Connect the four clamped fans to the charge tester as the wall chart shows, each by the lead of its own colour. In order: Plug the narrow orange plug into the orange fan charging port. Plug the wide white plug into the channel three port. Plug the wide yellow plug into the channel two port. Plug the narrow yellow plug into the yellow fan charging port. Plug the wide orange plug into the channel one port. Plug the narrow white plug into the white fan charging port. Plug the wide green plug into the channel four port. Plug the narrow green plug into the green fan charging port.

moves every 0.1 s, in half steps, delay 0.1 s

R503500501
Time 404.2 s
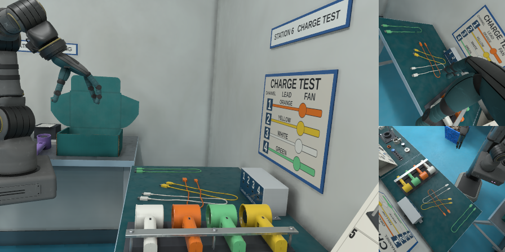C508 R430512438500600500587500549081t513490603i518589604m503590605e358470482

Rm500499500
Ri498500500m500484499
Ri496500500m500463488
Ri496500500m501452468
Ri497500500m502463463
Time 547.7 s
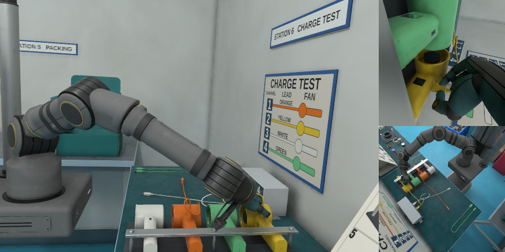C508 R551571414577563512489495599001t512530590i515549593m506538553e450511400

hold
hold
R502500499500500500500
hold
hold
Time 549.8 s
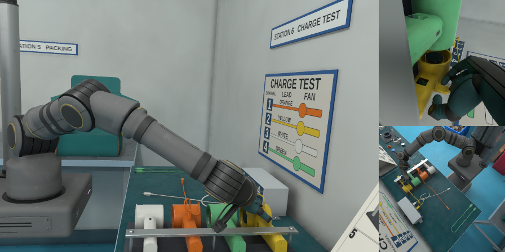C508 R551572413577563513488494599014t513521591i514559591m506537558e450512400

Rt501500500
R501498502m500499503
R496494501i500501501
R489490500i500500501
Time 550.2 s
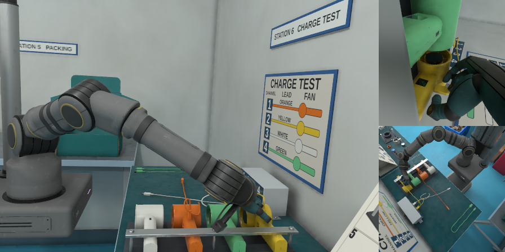C508 R551572414577563513488494599015t514521591i514561590m505536561e450511400

R480480496i500499501m500500501
R468468494i500497501
R455452492i500497500
R444436492i500497500
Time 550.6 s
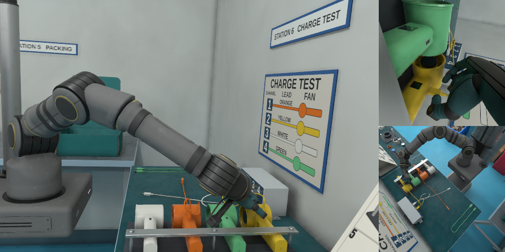C508 R547569413577563513488494599015t514521591i514560592m505536562e448508399

R443426501497504503500
R448428516494512506500
R461450547489526512500
R472482584486544520500
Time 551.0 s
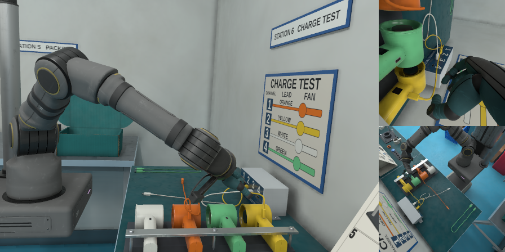C508 R538557414576565506494497600013t514521591i514558591m505536562e437492402

R479512611486560526500
R483530627488570532500
R482536625494570532500
R481534617499566528500
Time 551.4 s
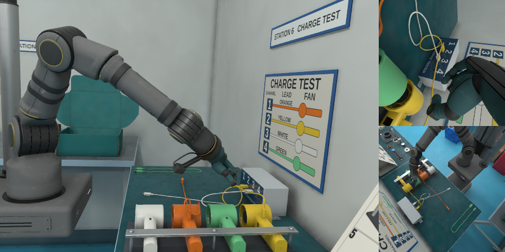C508 R535560430564574480524505597013t514521591i514558591m505536562e433483413

R481528604506560523500
R480524596511554519500
R480520589517550519500
R478520588524548519500
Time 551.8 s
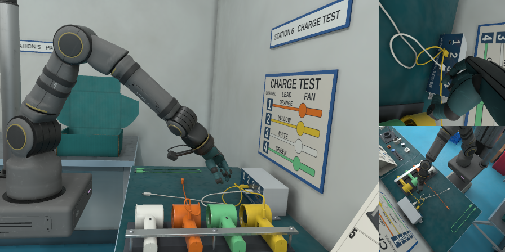C508 R531565446543583465554508584013t514521591i514558591m505536562e434479430

R472518590531548521500
R468518596538550523500
R460516599546552524500
R454514601553552526500
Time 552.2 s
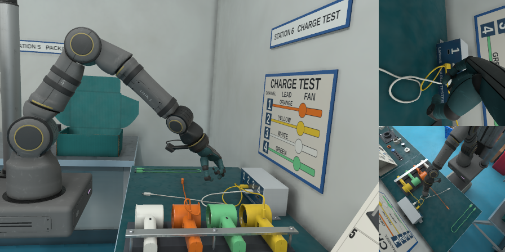C508 R525569461524593471574502567013t514521591i514558591m505536562e434478445

R448510601560550526500
R443508598564546526500
R443506592566542526500
R444504583564538525500e491492480
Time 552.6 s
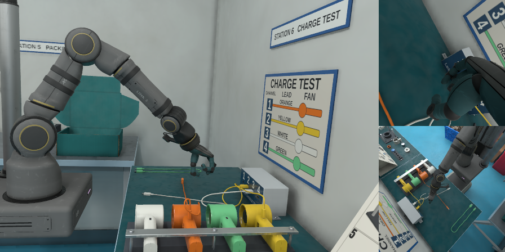C508 R516571478505600499590496544013t514521591i514558591m505536562e431478451

R449500573560534521500
R451498566556530521500
R455498558553526518500
R458498555548524515500
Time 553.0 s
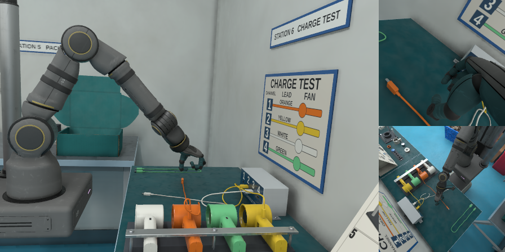C508 R506571493495593535597497523013t514521591i514558591m505536562e430476446

R463508547543522513500
R471522538536518511500
R481542526525514506500
R490558514514510504500
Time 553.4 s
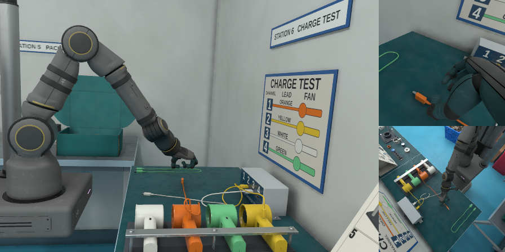C508 R500573500493584554599500512013t514521591i514558591m505536562e431477448

R496558506
R500546500
R499528498
hold
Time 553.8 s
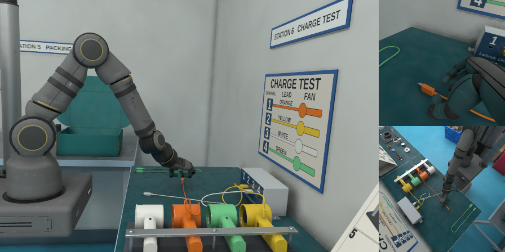C508 R500581501494582556600500510013t514521591i514558591m505536562e435480452

hold
hold
R502500499
R504502505
R506506513
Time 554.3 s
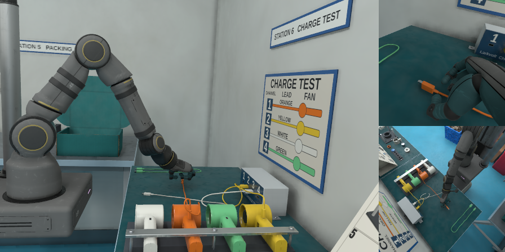C508 R500582501494582556600500510013t514521591i514558591m505536562e436481453

R507510519
R509514525
R509514526
R510512524
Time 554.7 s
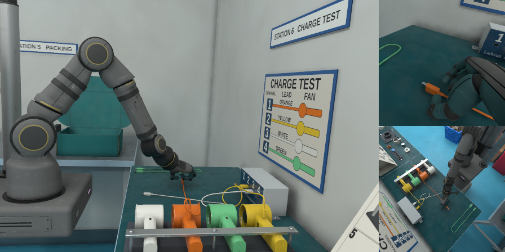C508 R501584504494582556600500510013t514521591i514558591m505536562e437482455

R512510517
R513506508502500499500
R516502503
R517500500
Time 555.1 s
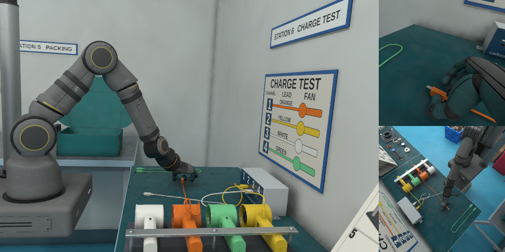C508 R503586507494582557600500510013t514521591i514558591m505536562e439484457

R517500500
R516500499
R518500498
R516498499
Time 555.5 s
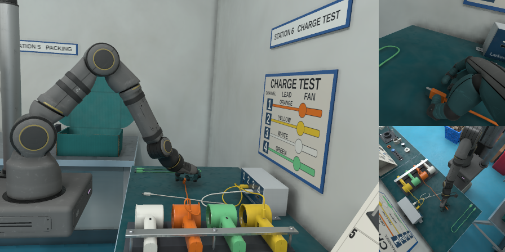C508 R505586507494582557599500510013t514521591i514558591m505536562e441485457

R515496499
R510492499
R501490496500502500500
R494488489500504500500
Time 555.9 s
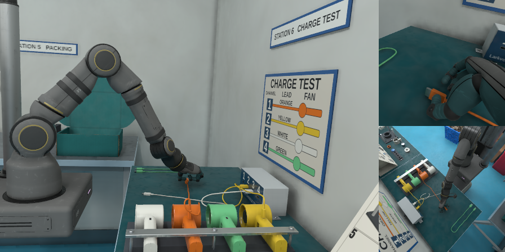C508 R507585507494582557600500510013t514521591i514558591m505536562e441486456

R485488480500508500500
R479490476500508500500
R478494474502510499500
R481494477502508499500
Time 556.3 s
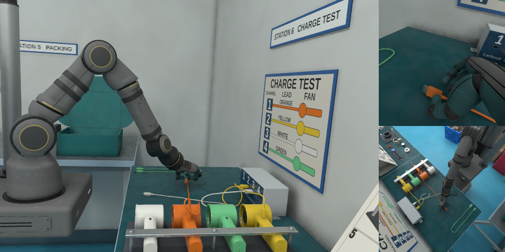C508 R505583505497582557600500506013t514521591i514558591m505536562e439484456

R487496486
hold
hold
R499500498
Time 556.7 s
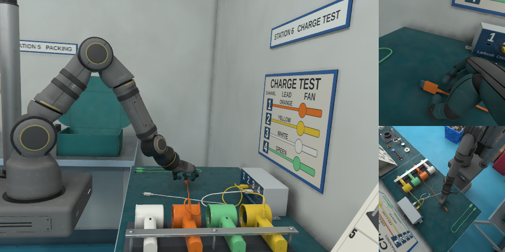C508 R503583502499582558600500503013t514521591i514558591m505536562e436482456

hold
hold
R499500503i500499500
R496500506t501504498i501495498m500500499
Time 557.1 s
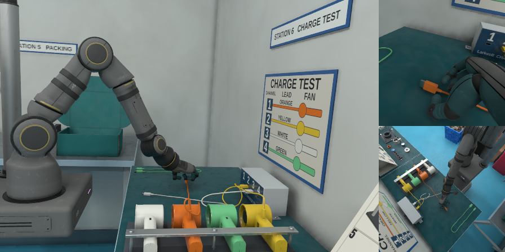C508 R503583502498582558600500503013t514521591i514558591m505536562e436482456

R491500511t500500499i500499500m500501500
R488500515t501505498i501495498m500500499
R488500515t500499501i500501501m500500501
R489500512
